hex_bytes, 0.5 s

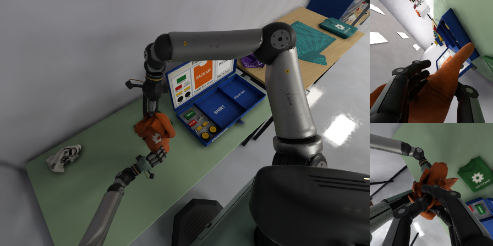R -126 565 396, -18 93 -31, -21 27 94, 0, tips 0 -6 144, 23 -10 141, 0 11 150, -23 -2 144. L -103 855 342, 77 -2 64, -44 71 55, 15, tips 0 22 145, 23 -10 147, 0 -11 147, -23 -11 147. Base. Camera 1053, 2 85 52, 100 -3 0

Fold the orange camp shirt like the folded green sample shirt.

800800800800800800FF2800800800800800800800800800800800800800800800800800800FFF8007A98008008587F68008687FB8008647F6800800800
